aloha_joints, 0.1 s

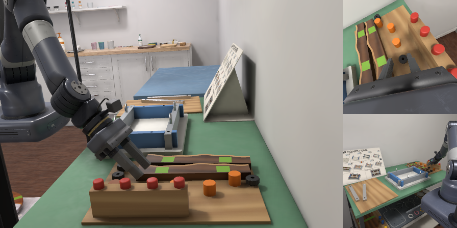R joints 47 59 72 66 27 -93, 574 -417 66, 67 -12 -73, -17 -98 0, 40. Torso joints 509. Base. Camera 725 -1049 379, -11 95 -28, 99 10 -7
[0.821, 1.030, 1.265, 1.154, 0.467, -1.615, 0.36, 0.509, 0.000, 0.000, 0.000]

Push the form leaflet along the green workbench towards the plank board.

[0.783, 0.940, 1.282, 0.765, 0.500, -1.182, 0.36, 0.509, 0.000, 0.000, 0.000]
